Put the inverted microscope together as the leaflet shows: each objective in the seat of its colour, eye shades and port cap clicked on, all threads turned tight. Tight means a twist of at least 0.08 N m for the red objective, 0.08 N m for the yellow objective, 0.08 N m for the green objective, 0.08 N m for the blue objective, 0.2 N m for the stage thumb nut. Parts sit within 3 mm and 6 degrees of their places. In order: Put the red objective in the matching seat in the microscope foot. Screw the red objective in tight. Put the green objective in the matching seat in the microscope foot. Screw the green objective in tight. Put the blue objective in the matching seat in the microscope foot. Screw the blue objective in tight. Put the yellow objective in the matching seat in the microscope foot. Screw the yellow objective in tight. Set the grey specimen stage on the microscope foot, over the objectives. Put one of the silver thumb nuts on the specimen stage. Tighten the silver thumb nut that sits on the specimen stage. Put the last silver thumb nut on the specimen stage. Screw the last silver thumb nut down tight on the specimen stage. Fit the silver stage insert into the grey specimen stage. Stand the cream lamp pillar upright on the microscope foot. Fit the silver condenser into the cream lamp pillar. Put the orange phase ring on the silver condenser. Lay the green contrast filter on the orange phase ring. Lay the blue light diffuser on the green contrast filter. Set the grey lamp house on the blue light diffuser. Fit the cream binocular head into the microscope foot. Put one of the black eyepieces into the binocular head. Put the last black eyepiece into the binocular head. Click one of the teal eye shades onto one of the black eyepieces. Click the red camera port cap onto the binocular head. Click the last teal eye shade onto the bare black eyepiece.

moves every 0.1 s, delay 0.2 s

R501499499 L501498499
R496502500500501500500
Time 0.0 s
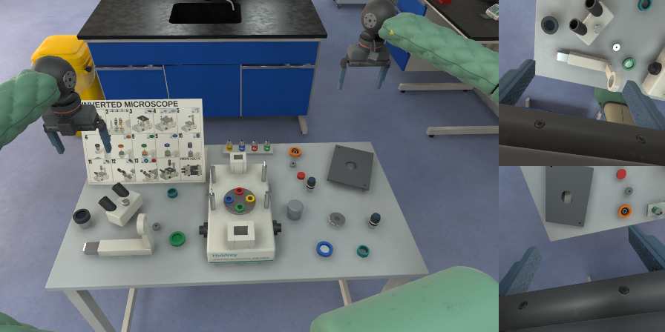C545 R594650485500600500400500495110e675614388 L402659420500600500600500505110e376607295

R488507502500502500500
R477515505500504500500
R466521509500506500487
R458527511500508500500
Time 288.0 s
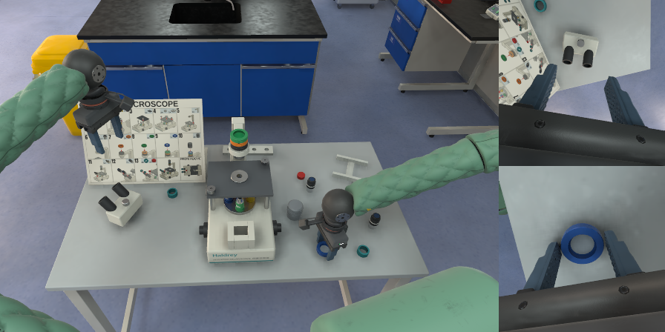C545 R568738395500600500469500595049e678621391 L417658426500600500455500411061e372620308

hold
R500488499
R498475501
R492461504500501500500
R486453508500502500500e492478494
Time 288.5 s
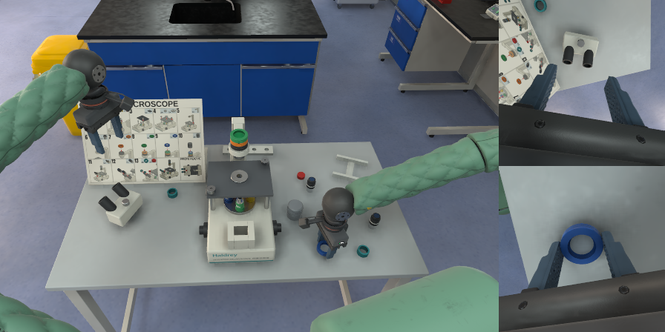C545 R567732396500600500469500595049e679619389 L417658426500600500455500411061e372620308

R478447513500503500500e484475496
R472444516500504500500e479476498
R468445518500504500500e475479501
R467446520501504500500e473480502
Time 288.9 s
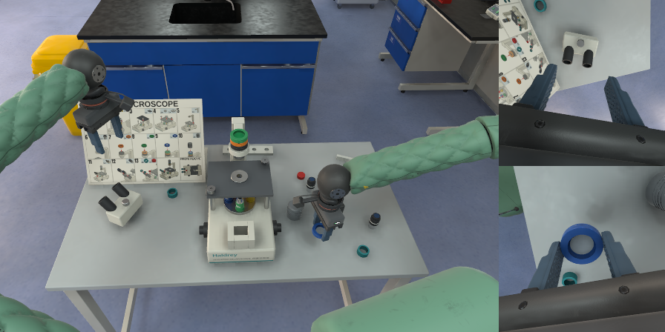C545 R559713401500600500473500596049e674608386 L417658426500600500455500411061e372620308

R467447520501505500500e470481503
R466448520501505501500e468483503
R464448520500505501500e465484503
R463450521500505500500e463485504
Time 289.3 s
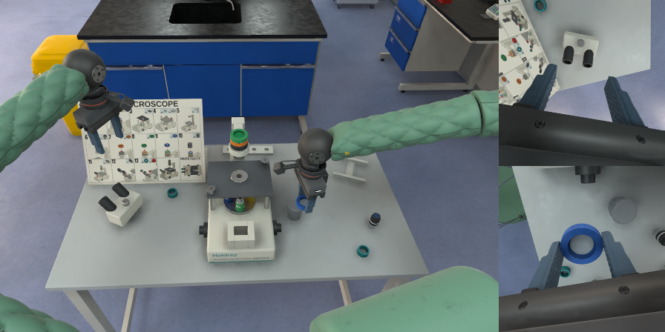C545 R545692410500600501480499598049e664599386 L417658426500600500455500411061e372620309

R463450522501505500500e461486504
R462451522501505500500e459487504
R463453522501505501500e458490504
R461453523501505501500e455492505
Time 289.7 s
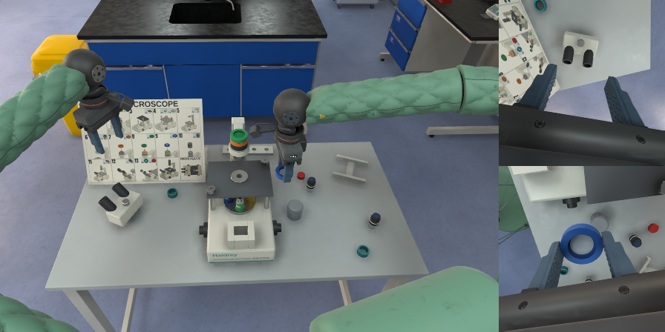C545 R529671420500600501487499599049e649591386 L417658426500600500455500411061e372620308

R461456524501504500500e452494505
R459458524501503500500e448496505
R461468522501503500500e450501506
R466479519e455505507
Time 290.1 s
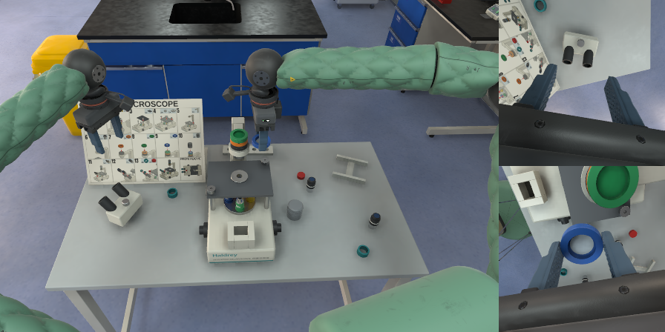C545 R512653431500600501493499600049e632587387 L417658426500600500455500411061e372620309

R478496514501501501500e467509508
R490507508501501501500e480510508
R498508502
R501502499
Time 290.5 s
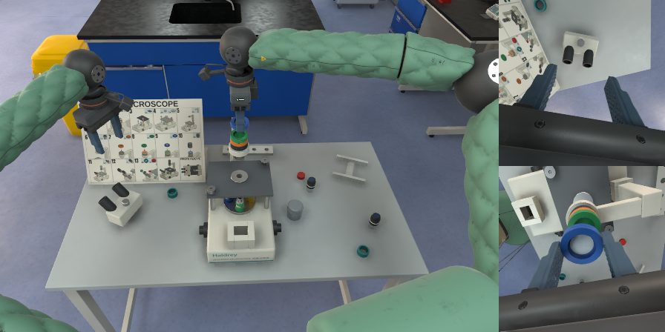C545 R502650437500600502495498600049e621588389 L416658426500600500455500411061e372620309

hold
hold
hold
hold
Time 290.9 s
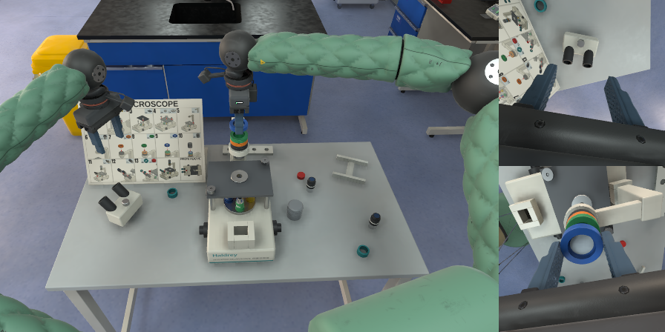C545 R502651437500600502496498600049e620588389 L417658426500600500455500411061e372620308

R502500500
R502501500
R502503499
R502503499
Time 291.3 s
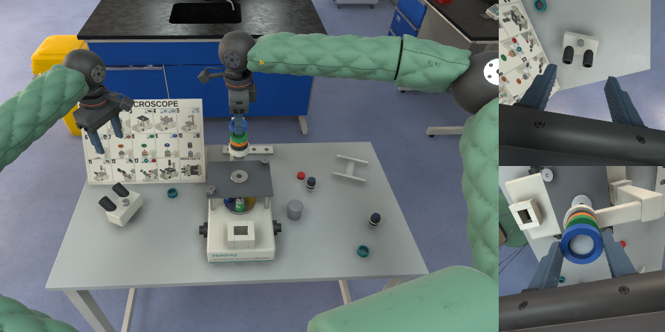C545 R502652438500600502496498600049e620588389 L417658426500600500455500411061e372620308

R501503499
R501503499
R501504499
R502503500
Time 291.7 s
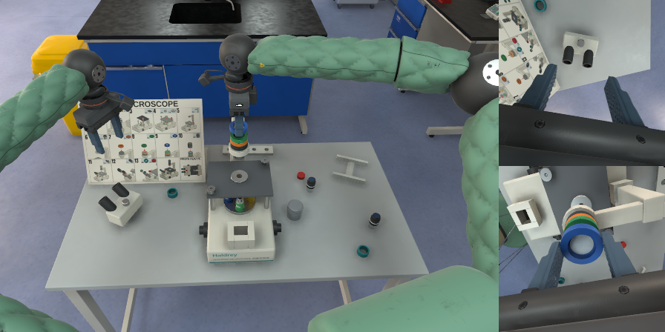C545 R502654438500600502496498600049e620589390 L417658426500600500455500411061e372620308

R502503499
R502503499
R501503499
R501503499
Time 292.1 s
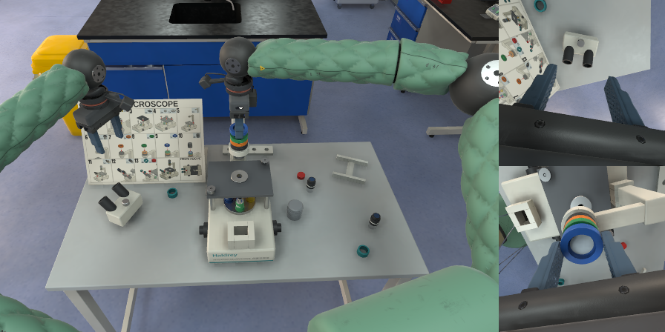C545 R502656438500600502496498600049e620590390 L417658426500600500455500411061e372620308

R501503499
R502503500
R502502501
R502501500500500500500
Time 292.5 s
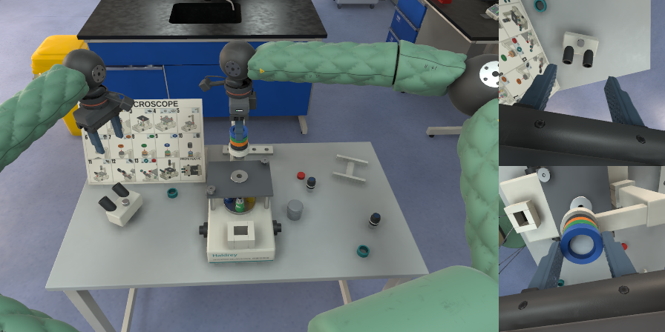C545 R502658438500600502496498600049e620591391 L417658426500600500455500411061e372620308

R501501500
hold
hold
R501499499
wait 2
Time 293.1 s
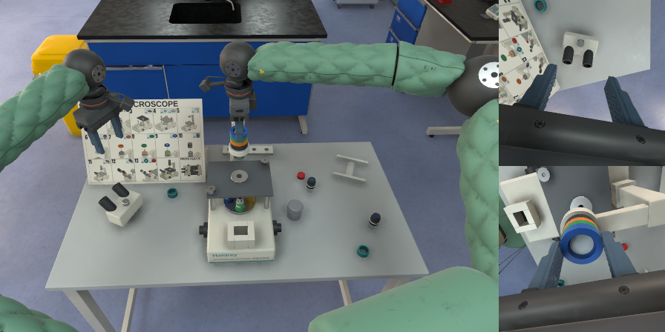C545 R502658438500600501496499600049e620591391 L417658426500600500455500411061e372620309

hold
R501498498
hold
hold
R502498499
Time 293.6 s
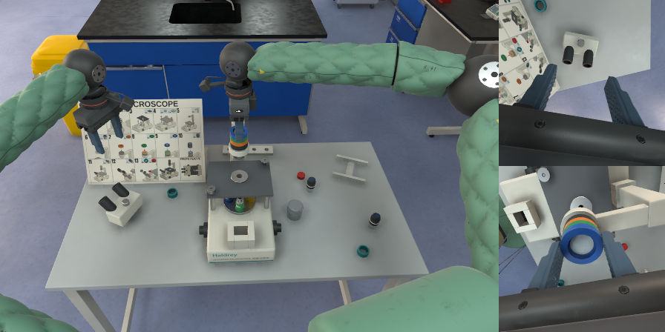C545 R502658438500600502496498600049e620591391 L417658426500600500455500411061e372620309

R502498499500500500512
hold
hold
hold
R501497499
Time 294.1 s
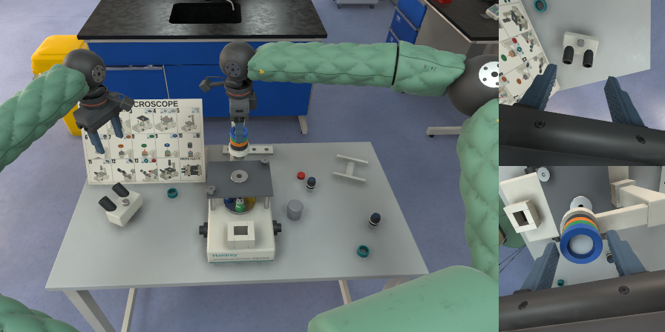C545 R502658438500600502496498600061e620591391 L417658426500600500455500411061e372620308

R501488499
R503480500500501500500
R511478498500503500500
R520485496500505500500
R530504494500507500500
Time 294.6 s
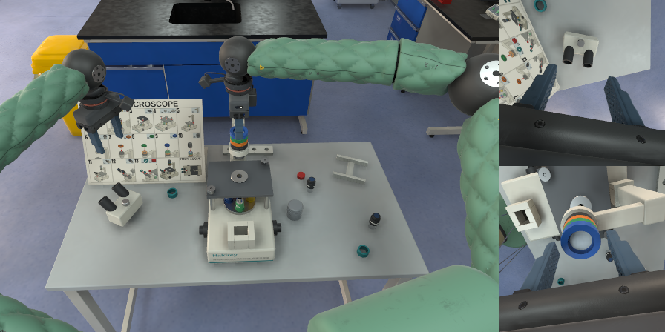C545 R502653439500600502497498600061e622589390 L417658426500600500455500411061e372620308

R537524493500510500503e526505502
R541540493499514501500e528508503
R541546493499518501503
R540550492499520500500
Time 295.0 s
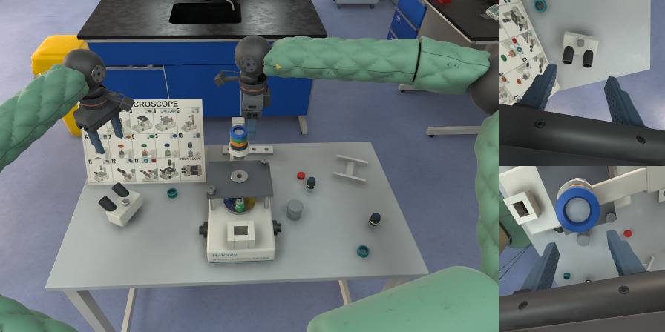C545 R515657436500600502509498600064e635588388 L417658426500600500455500411061e372620309

R538550492500520500500
R537551493500520500500e518512504
R537554493500520500503e516512504
R534555493499519500500e512515507
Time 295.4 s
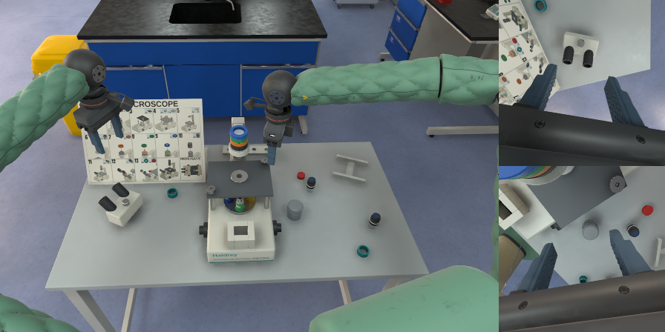C545 R531679433500600501537499593067e647592387 L417658426500600500455500411061e372620308

R530555494499517500500e508518510
R524551496500514500500e503518511
R518546497500511500500e498518512
R511536497500507500500
